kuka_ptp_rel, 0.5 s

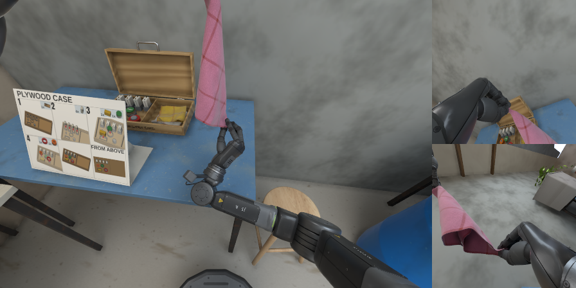R joints 42 7 -72 86 -85 -99 158, 532 -35 213, 95 8 31, -7 -88 47, 0, tips 14 42 124, 21 51 126, 4 49 125, -13 48 122, -27 49 109. L joints 127 12 -72 87 52 -100 68, 526 6 552, 53 4 -85, -85 -7 -53, 0, tips 12 -42 124, 21 -49 125, 4 -49 125, -13 -47 122, -28 -49 110. Torso joints 251. Base. Head 0 42. Camera 115 0 560, 69 0 -73, 0 -100 0

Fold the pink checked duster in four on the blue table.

R: PTP_REL {A1 0.35, A2 8.31, A3 -0.29, A4 12.64, A5 5.29, A6 6.96, A7 -13.88}
L: PTP_REL {A1 -3.39, A2 6.27, A3 1.11, A4 7.53, A5 0.74, A6 1.21, A7 4.76}
